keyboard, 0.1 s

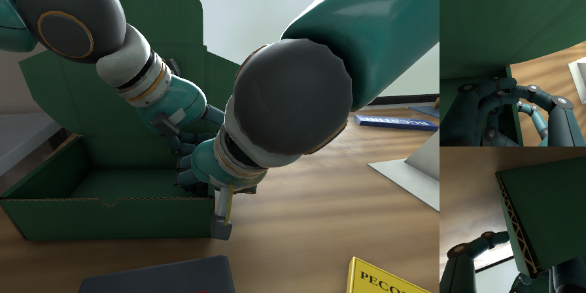R -17 222 262, -26 79 56, -96 -29 -4, 7, tips 0 -14 128, 12 10 132, -12 12 132. L -14 169 304, 44 77 46, 90 -41 -18, 0, tips 0 7 126, 12 -3 130, -12 3 125. Base. Head -7 29. Camera 246, 0 49 87, 100 0 0

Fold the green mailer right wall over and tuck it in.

R> x7 L> middle 0 -1 0
